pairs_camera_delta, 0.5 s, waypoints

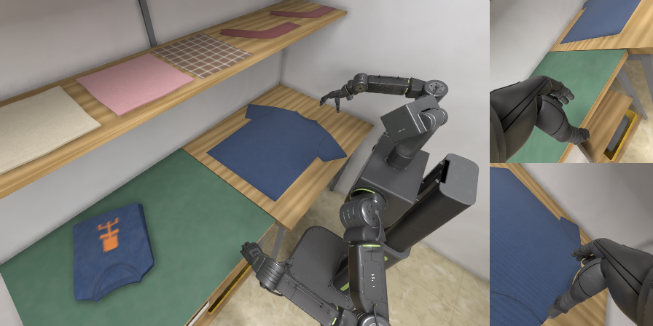R 461 -302 1272, -2 66 75, -80 -46 38, 81, tips 13 -10 103, 18 89 104, 3 90 105, -11 90 102, -24 88 86. L 35 350 863, -5 62 79, 43 72 -54, 54, tips 13 -7 104, 18 -73 105, 3 -73 105, -10 -74 102, -24 -75 92. Base. Camera 1766, 2 -66 -75

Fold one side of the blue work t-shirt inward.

R: position x=+0 y=+0 z=+0 | L: position x=+51 y=+41 z=+10 rotation rx=-0.4 ry=+14.2 rz=+15.7 grip=-5 thumb thumb_x=+0 thumb_y=-3 thumb_z=+0 index index_x=+0 index_y=+3 index_z=+0 middle middle_x=+0 middle_y=+4 middle_z=+0 ring ring_x=+0 ring_y=+3 ring_z=+0 little little_x=+0 little_y=+4 little_z=+0
